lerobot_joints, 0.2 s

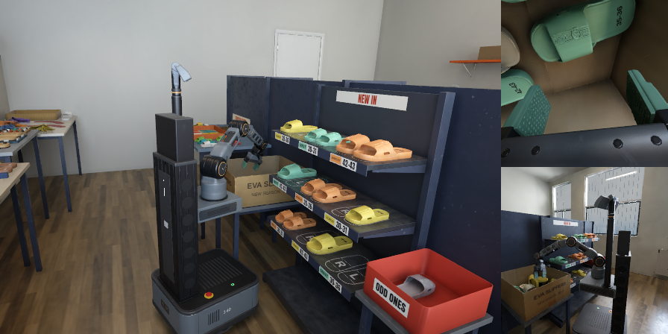R joints -23 49 72 23 69 -71, 530 278 750, -27 28 -92, -95 7 30, 92. Torso joints 327. Base. Camera -833 -1420 1375, 60 75 -27, 78 -62 3
{"j1.pos": -23.5, "j2.pos": 49.2, "j3.pos": 72.1, "j4.pos": 22.9, "j5.pos": 68.6, "j6.pos": -70.5, "grip.pos": 98, "t1.pos": 326.5, "forward.pos": 0.0, "left.pos": 0.0, "turn_left.pos": 0.0}

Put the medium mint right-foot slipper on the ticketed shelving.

{"j1.pos": -24.1, "j2.pos": 55.0, "j3.pos": 71.9, "j4.pos": 23.7, "j5.pos": 63.1, "j6.pos": -74.0, "grip.pos": 98, "t1.pos": 326.6, "forward.pos": 0.0, "left.pos": 0.0, "turn_left.pos": 0.0}
